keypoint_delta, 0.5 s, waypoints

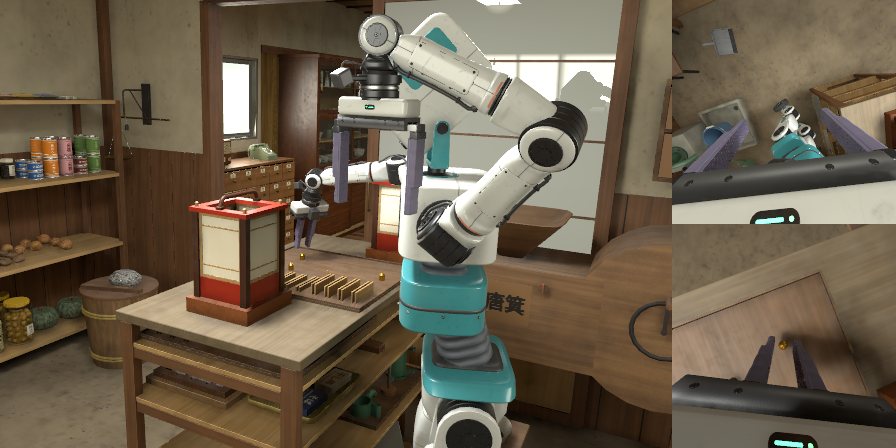R -106 536 2042, -17 95 26, 85 1 53, 32. L 68 173 950, 0 100 0, -78 0 62, 128. Base. Camera 604, 1 22 98, 100 -3 0

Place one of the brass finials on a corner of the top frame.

R500537500501501501501501501 L500500500 B500500500
